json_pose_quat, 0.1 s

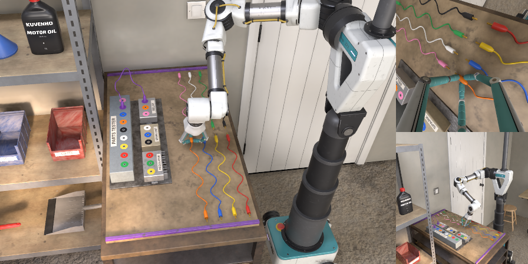R 504 -175 27, 0 -42 -91, 0 91 -42, 13, tips 0 -14 199, 11 5 199, -11 6 199. Base. Camera 682 1005 1229, -12 -71 -70, -99 15 2
{"arm": {"position": [0.504, -0.175, 0.027], "rotation": [0.002, 0.001, 0.976, -0.217], "gripper": 0.013, "thumb": [0.000, -0.014, 0.199], "index": [0.011, 0.005, 0.199], "middle": [-0.011, 0.006, 0.199]}, "base": [0.000, 0.000, 0.000]}

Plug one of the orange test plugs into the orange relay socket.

{"arm": {"position": [0.504, -0.175, 0.026], "rotation": [0.002, 0.002, 0.976, -0.217], "gripper": 0.000, "thumb": [0.000, -0.010, 0.198], "index": [0.004, 0.002, 0.197], "middle": [-0.005, 0.003, 0.197]}}
